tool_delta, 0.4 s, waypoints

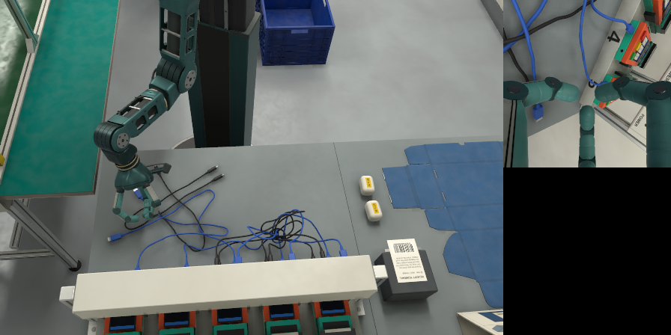R -242 999 444, 22 63 -74, -8 -75 -66, 21, tips 0 -19 136, 16 9 136, -16 9 136. Base. Camera 1086, 4 85 52, 100 -4 0

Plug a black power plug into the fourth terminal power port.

R506476484509516453499t500500500i500500500m500500500
